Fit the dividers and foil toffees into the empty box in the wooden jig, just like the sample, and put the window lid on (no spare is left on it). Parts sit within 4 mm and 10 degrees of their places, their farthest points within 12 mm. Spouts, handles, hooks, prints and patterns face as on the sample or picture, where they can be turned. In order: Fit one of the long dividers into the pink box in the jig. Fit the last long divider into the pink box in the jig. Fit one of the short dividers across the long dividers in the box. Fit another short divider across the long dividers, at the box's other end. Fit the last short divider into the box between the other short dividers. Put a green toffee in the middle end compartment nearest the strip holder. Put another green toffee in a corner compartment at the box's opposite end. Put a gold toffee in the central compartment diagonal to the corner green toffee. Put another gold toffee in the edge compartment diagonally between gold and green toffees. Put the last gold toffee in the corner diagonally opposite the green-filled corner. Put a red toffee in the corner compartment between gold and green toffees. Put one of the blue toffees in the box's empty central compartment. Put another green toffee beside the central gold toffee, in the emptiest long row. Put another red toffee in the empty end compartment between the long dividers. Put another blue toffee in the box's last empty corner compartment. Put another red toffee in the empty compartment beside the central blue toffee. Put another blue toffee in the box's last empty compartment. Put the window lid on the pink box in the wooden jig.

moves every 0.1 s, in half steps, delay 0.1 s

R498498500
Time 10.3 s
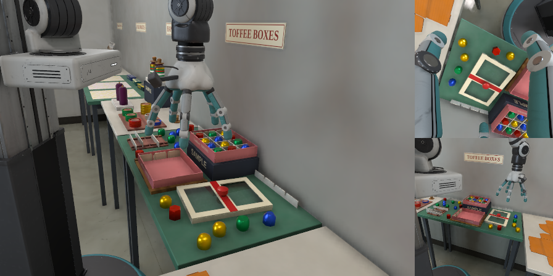C520 R486553412500600500509500600158t500410647i585472647m553573647r447573647l415472647e426416449

Rt500504500i496501500m498497500r502497500l504501500
R502498502t500507500i493502500m496494500r504494500l507502500
R502498504t500510500i491503500m494492500r506492500l509503500
Rt500510500i490503500m494491500r506491500l510503500
Rt500509500i490503500m494491500r506491500l510503500
Rt500506500i490504500m494491500r506491500l510504500
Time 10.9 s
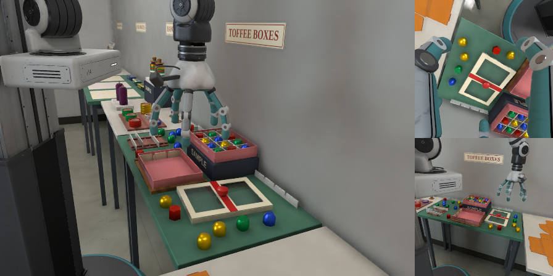C520 R486553413500600500509500600143t500420647i576475647m547564647r453564647l424475647e427416449

Rt500505500i490504500m493491500r507491500l510504500
Rt500505500i490504500m493491500r507491500l510504500
Rt500507500i490503500m493491500r507491500l510503500
R496498500t500508500i489503500m493491500r507491500l511503500
Rt500508500i489503500m493491500r507491500l511503500
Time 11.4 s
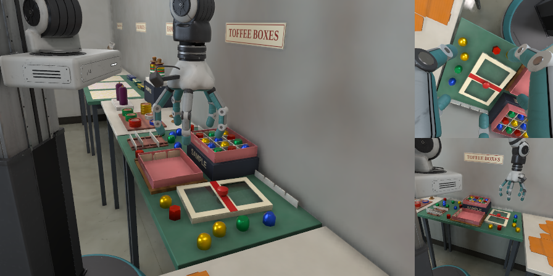C520 R486553413500600500509500600117t500429647i562480647m538552647r462552647l438480647e427416449

R496498498t500508500i489503500m493491500r507491500l511503500
Rt500509500i489504500m493491500r507491500l511504500
Rt500509500i489504500m493490500r507490500l511504500
Rt500509500i489504500m493490500r507490500l511504500
Rt500509500i488504500m493490500r507490500l512504500
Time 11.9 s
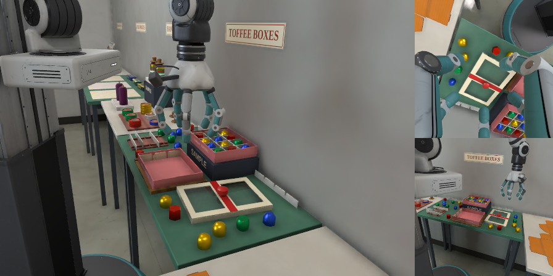C520 R486552413500600500509500600084t500443647i545485647m527538647r473538647l455485647e426416449

Rt500510500i488504500m493490500r507490500l512504500
Rt500511500i488504500m493490500r507490500l512504500 B496497500
Rt500512499i488504499m493490499r507490499l512504499 B487490500
Rt500512499i488504499m493490499r507490499l512504499 B476482500
Rt500511500i494502500m496495500r504495500l506502500 B467475501
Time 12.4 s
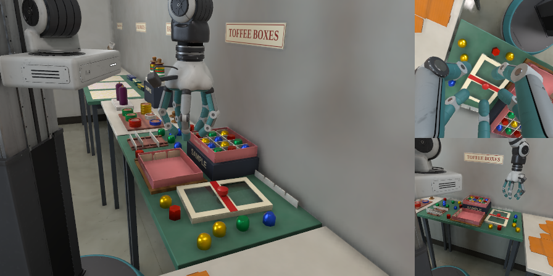C520 R484553412499600500509500600050t500459647i529491647m517524647r483524647l471491647e424416448

Rt500511500i495501500m497496500r503496500l505502500 B463472501
Rt500511500i496501500m498497500r502497500l504501500 B464473500
Rt500507500i498501499m499498499r501498499l502500499 B472479500
Rt500506497i489504495m493490495r507490495l511504495 B483488500
Rt500501500i499500500m500499500r501499500l501500500
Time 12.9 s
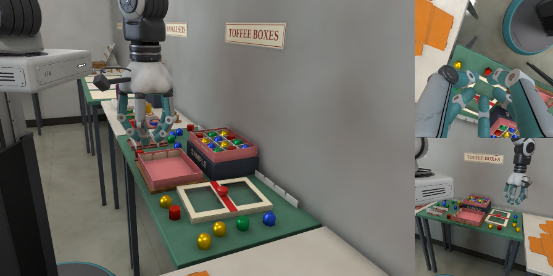C520 R463552399500600500508500600028t500475647i520493647m512517647r488517647l480493647e405416436

Rt500503501
Rt500505499i495501498m497496498r503496498l504501498
Rt500499500i502499501m501502501r498502501l498499501
Rt500501500
Rl496499502
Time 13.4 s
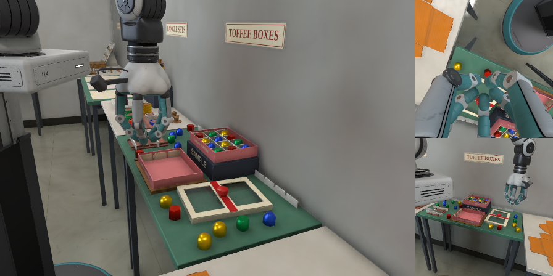C520 R464553399500600500508500600017t500481645i515495645m509512645r491512645l485495645e404416435

hold
hold
hold
hold
hold
Re494506504
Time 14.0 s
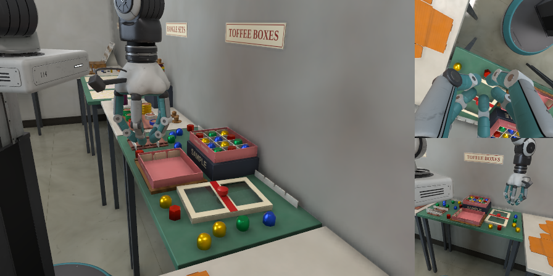C520 R463552399500600500508500600023t500480646i519494646m511516646r488516646l481494646e403416435

R498496500e488510507
Re486512507
Re486512507
Re486516507
Re485518509
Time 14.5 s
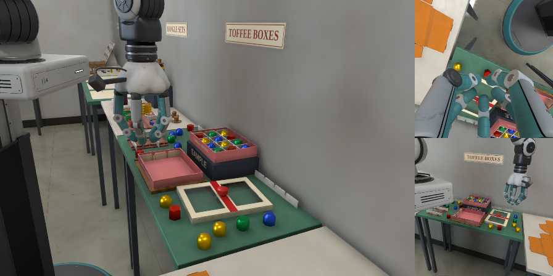C520 R463552399500600500508500600023t500480646i519494646m511516646r488516646l481494646e401418437

Re483520511
Re481524511
Re481526511
Re479528511
Re479530513
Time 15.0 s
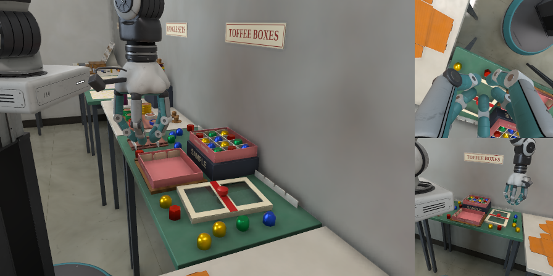C520 R463552399500600500508500600023t500480646i519494646m511516646r488516646l481494646e396424439

Re479532513
Re479532511
Re481532511
Re481532511
Re483534511
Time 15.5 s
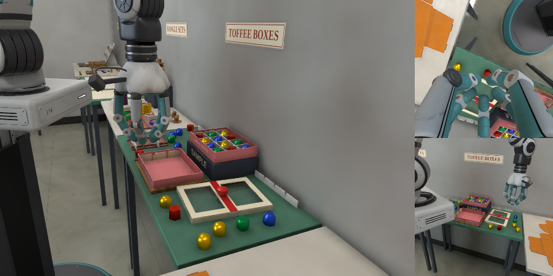C520 R463552399500600500508500600023t500480646i519494646m511516646r488516646l481494646e391433443

Re483534511
Re483534511
Re485536509
Re485536509
Re485536509
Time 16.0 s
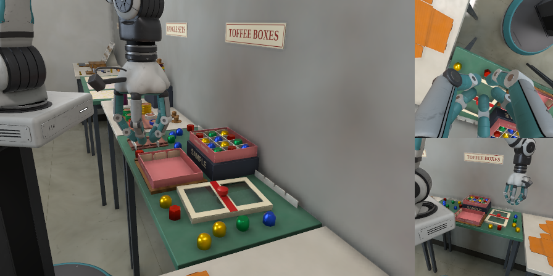C520 R463552399500600500508500600023t500480646i519494646m511516646r488516646l481494646e386442446

Re487536509
Re487536509
Re488538507
Re488538507
Re488538507
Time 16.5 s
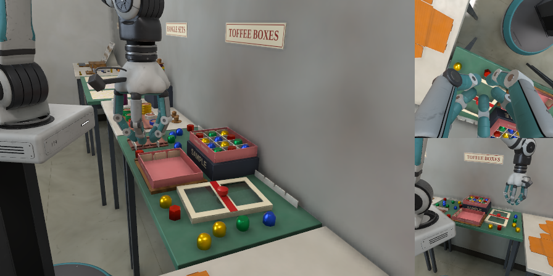C520 R463552399500600500508500600023t500480646i519494646m511516646r488516646l481494646e382453448

R498500498e492532505
Re494524504
Re496518502
R498500500
Re498512502
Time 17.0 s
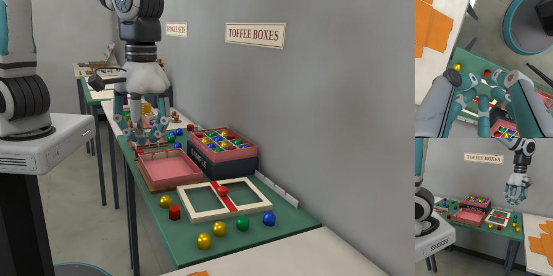C520 R463552399500600500508500600023t500480646i519494646m511516646r488516646l481494646e380460450

hold
hold
hold
hold
R502500502
R509500507500500498500
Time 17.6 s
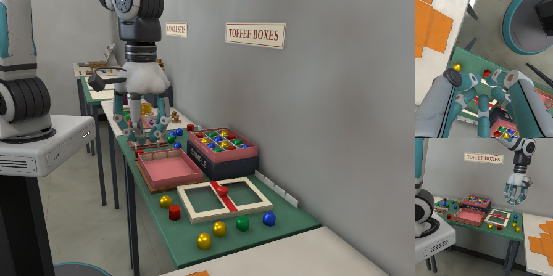C520 R463552399500600500508500600023t500480646i519494646m511516646r488516646l481494646e379462450

R525500518502498494500
R542500529503498492500
R557500540503496490500
R570504549503496488500
R574518553503496486500
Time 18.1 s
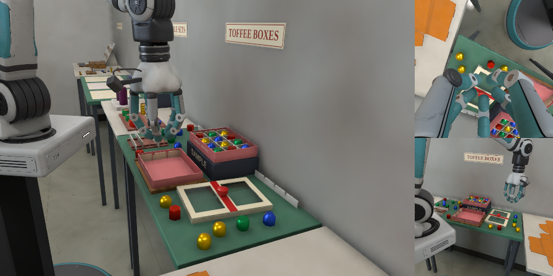C520 R472552405505600502507498600023t500480646i519494646m511516646r488516646l481494646e382462450

R574532553505496486500
R574546553505494486500
R576556553505494484500
R574560553505494484500
R574560551505496486500
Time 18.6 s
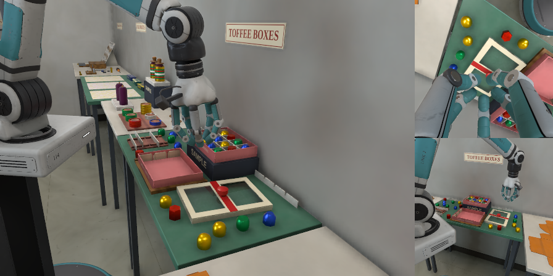C520 R491561418516599505502494600023t500480646i519494646m511516646r488516646l481494646e393465448

R574560551505496486500
R576560553505494484500
R574560553505494484500
R574558551505494484500
R574558551505494486500
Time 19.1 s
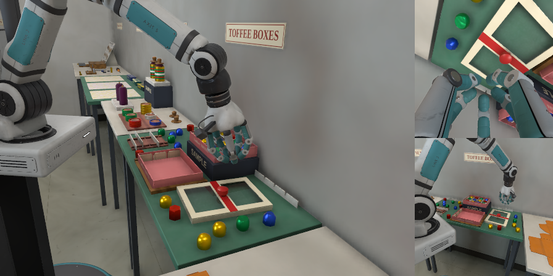C520 R513577433528595511496490599023t500480646i519494646m511516646r488516646l481494646e409472448

R576560553505494486500
R576560551507494485500
R572558549507494485500
R561554542505494486500
R548548533503496488500
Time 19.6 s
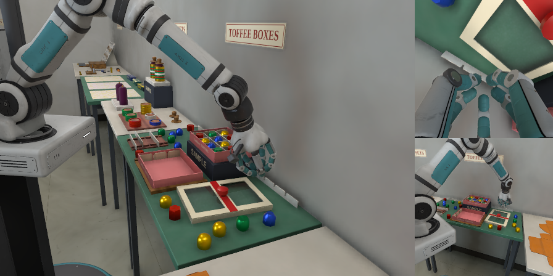C520 R534594448539591517489486598023t500480646i519494646m511516646r488516646l481494646e426484450

R531532520
R515516509502498496500
hold
hold
R498498498
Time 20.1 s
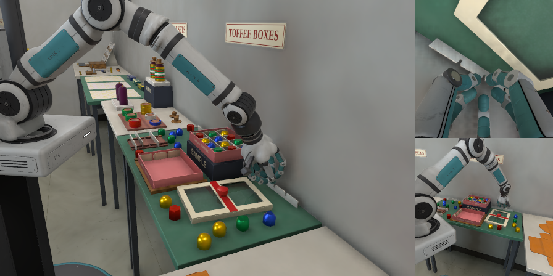C520 R544603455544587521485485598023t500480646i519494646m511516646r488516646l481494646e433490451

hold
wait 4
R500498496
hold
R498498498
hold
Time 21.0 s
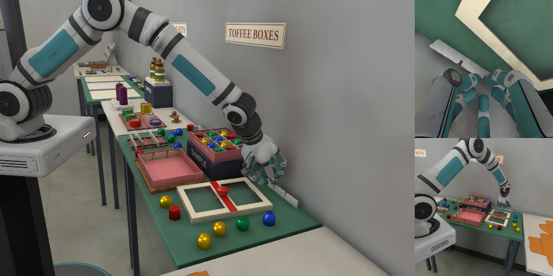C520 R545603455544587521485485598023t500480646i519494646m511516646r488516646l481494646e433491451

R500502502
R504512504
R508522505
R512526505
R512524505
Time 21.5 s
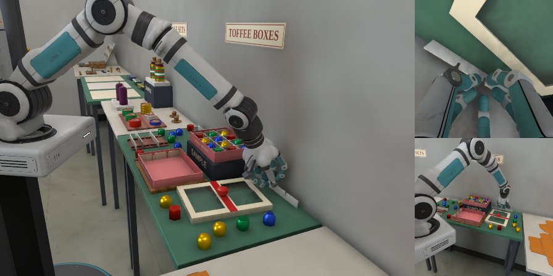C520 R546607456544587521485485598023t500480646i519494646m511516646r488516646l481494646e435493451

R508520505
R506512504
R504506502
Rt500503500i497501500m498497500r501498500l501501501
R502504500t500505500i496502500m497496500r501497500l502502501
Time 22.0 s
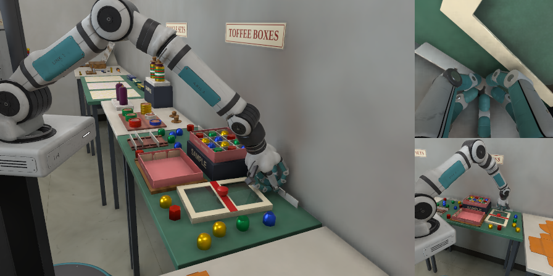C520 R548611457545587521485485598022t500480646i518494646m511516646r490515646l484494646e438496451

R502506500i496502500r501497501l497500501
R500506502t500505500i495502500m496496500r499501501
R500506502t500506500i495502500m496496500
R500506502i495501500m496496500l497499501
Rt500506499i495502500m495495499
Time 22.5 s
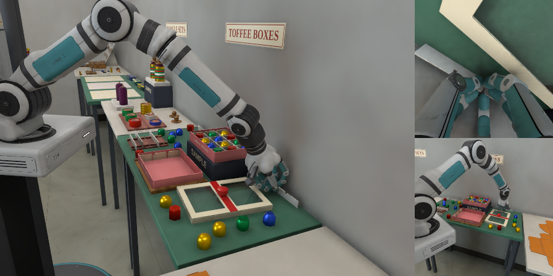C520 R548612457545587521485485598015t500486648i512496647m509511648r489515647l484495645e438497451

Rt500507499i494502500m495494499
Rt500507499i493502501m494493501
Rt500508498i492503501m494493500
Rt500505497i492503497m494493496r503496498l502500500
Rt500509494i487504490m492489489r506491495l507502497
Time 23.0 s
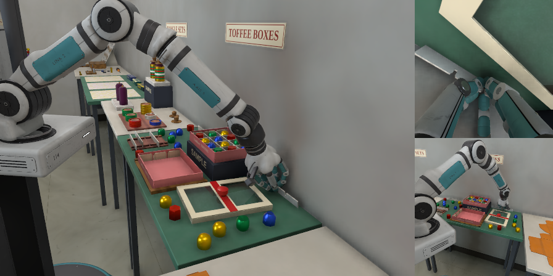C520 R548612457545587521485485598010t500489649i509497651m506509651r489515647l484495645e438497451

Rt500513491i483506485m490484485r509487491l512504493
hold
Rr508489492
hold
hold
R498490500
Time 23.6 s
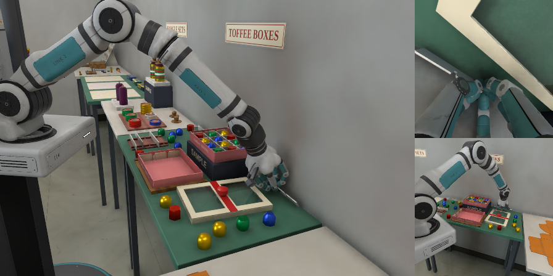C520 R548612457545587521485485598006t500491647i508498647m505509648r491511645l487496644e439497451

R498480500
R500458500
R498440500
R496430498
R492428499
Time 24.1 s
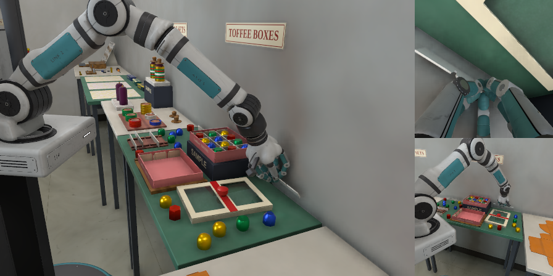C520 R548603457545587521485485598006t500491647i508498647m505509648r491511645l487496644e436493451

R476430498498500504500t500510495i486504491m491486490r507492495l508502496
R454432497497502508500t500508495i488503492m493488491r505494496l506501497
R432442497495502510500i487503492m492487491r506493496
R416458500495502512500t500510494i485504490m491486489r507492494l508502495
R408478504495500514500t500511494i484504490m490485489r508490494l510503495
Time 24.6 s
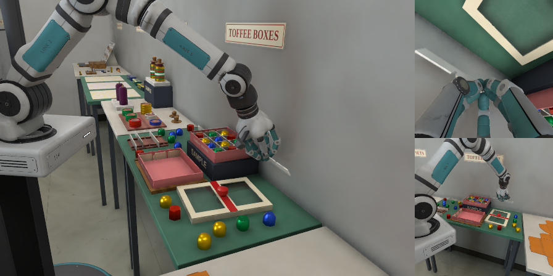C520 R537586457540590517487487598006t500491647i508498647m505509648r491511645l487496644e424482453

R404492509495500516500i483505489m490484488r508490493l510503494
R405498515493502517500
R405498519493502517500t500511493
R407500524493500517500
R410500530495500516500
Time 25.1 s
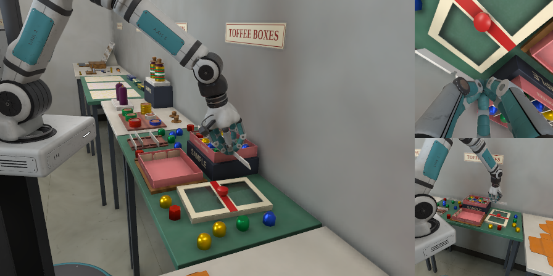C520 R511584461527596512489491599005t500491646i508498647m505508648r491511645l487496644e409471456

R412498538495500516500
R413500542493500517500
R417506548493500517500
R421516551493500515500t500510495i486504491m491486490r507492495l508502496
R424532555493500515500t500509495i487503492m492487491r506493495l506501497
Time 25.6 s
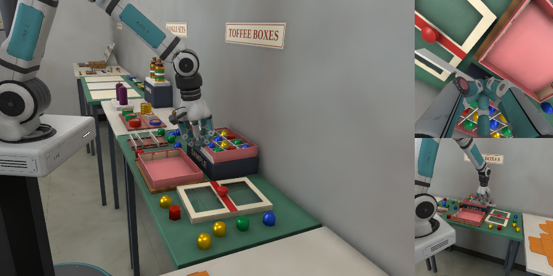C520 R489585471514599506491495599005t500491646i508498647m505508648r491511645l487496644e396466460

R428546557495500514500t500508496i488503493m492488492r505494496
R441552552497500514500i488503492
R455548543497500512500
R470532528
R483514513500498502500
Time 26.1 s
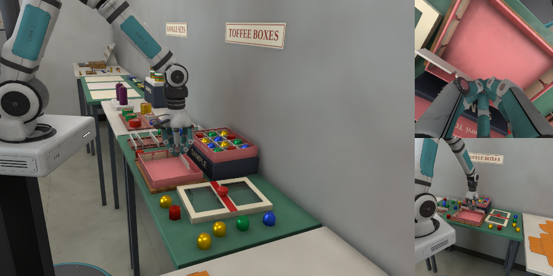C520 R471598486501600500491500600006t500491647i508498647m505509648r491511645l487496644e397466465

R492504503
hold
R500498498
hold
R500498498500500502500
R500502498499498510500
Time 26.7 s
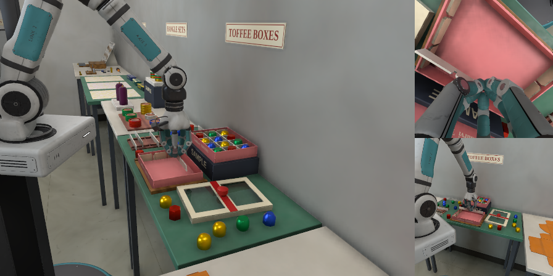C520 R470599487501600500490500600006t500491647i508498647m505509648r491511645l487496644e398467466

R502506498497496518500
R502508498
R500510496498500504500
R498508496
R498506496
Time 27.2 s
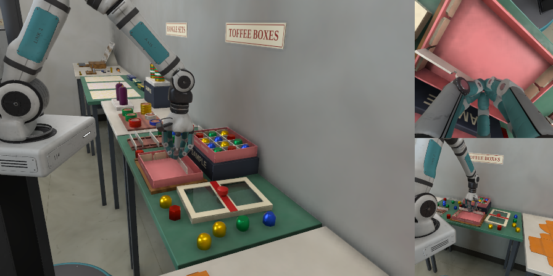C520 R470601487492600499489500599006t500491647i508498647m505509648r491511645l487496644e404469468

R498506496
R500506496
R500506498
R498508500498500498500
R496512500496498498500
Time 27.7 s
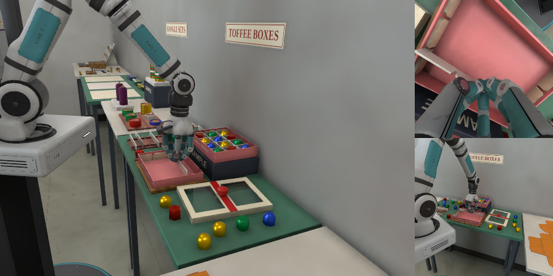C520 R470604486491600498489501599006t500491647i508498647m505509648r491511645l487496644e405470468

R496514500496498498500
R498516500496500498500
R498518500
R498516500l506502497
R496518498t500510494i486504491m492487490r507494495l507502496
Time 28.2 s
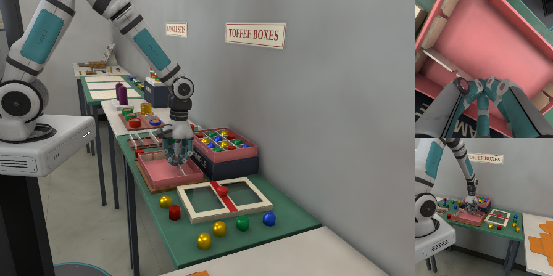C520 R470607487493600495488504599005t500491647i508498647m505508648r491510644l487496644e408471469

R496520498t500511494i484505490m491486490r508493495l508502496
R498518498m491486490r508493495l509502496
Rt500505496i490503493m494491493r506496497l505501498
Rt500496499i502499497m502501497r501502501l499499501
R496514498t500490500i509497499m506508499r498507503l494497503
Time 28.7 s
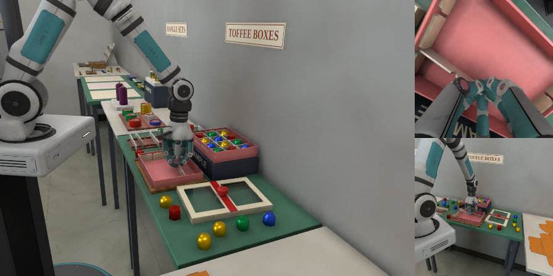C520 R471609487493600495488504599004t500491646i509498647m505507647r491509644l487497643e408472470

Rt500490501i510497500m507509500r497508503l494497503
Rt500491501m505507501r498507502l494497503
Rl497499501
Rt500499500r500501500l499500500
hold
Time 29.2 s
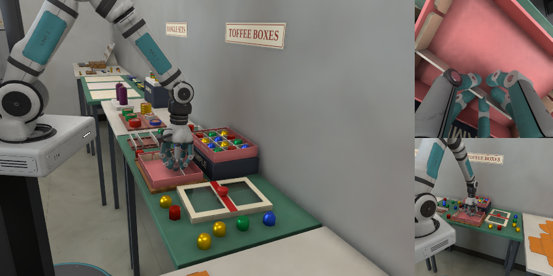C520 R470611487493600495488504599023t500480647i518494646m511515646r488516647l481494647e409473470

Rr500499500
hold
Rr500499500
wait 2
R498494498
R498490498
hold
R496496496
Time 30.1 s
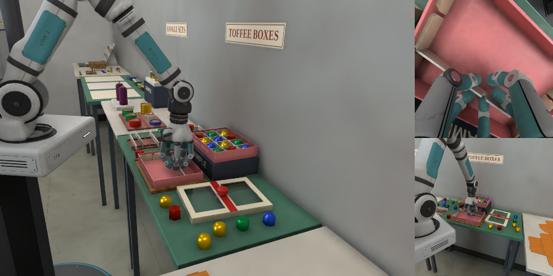C520 R470610487493600495488504599024t500480647i519494647m512516646r488516647l481494646e409472470

R496500496
R496502498
R496504498
R496504498
R498502498
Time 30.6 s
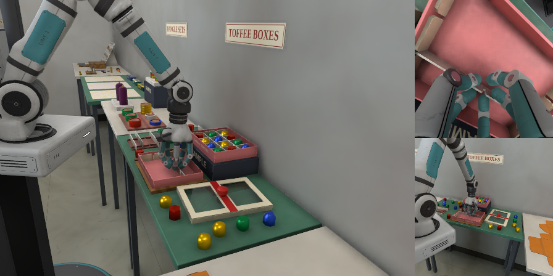C520 R470610487493600495488504599024t500480647i519494647m512516646r488516647l481494646e409472470

hold
hold
hold
R498488500
R496476506502500498500
